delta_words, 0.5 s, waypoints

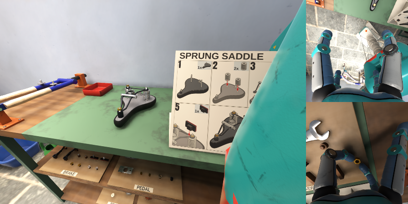R 487 263 449, 1 100 0, 31 0 -95, 19, tips 0 -16 111, 94 0 110, 0 16 111, -94 0 111. L -252 -248 142, 0 100 0, 66 0 75, 126, tips 0 73 123, 73 0 123, 0 -73 123, -73 0 123. Base. Head -49 29. Camera 277, 0 48 88, 100 0 0

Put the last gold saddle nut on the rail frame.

R down 4 near 1 tipaway 0 close 7t500504500i502500498m500496500r498500498 L right 0 B500500500
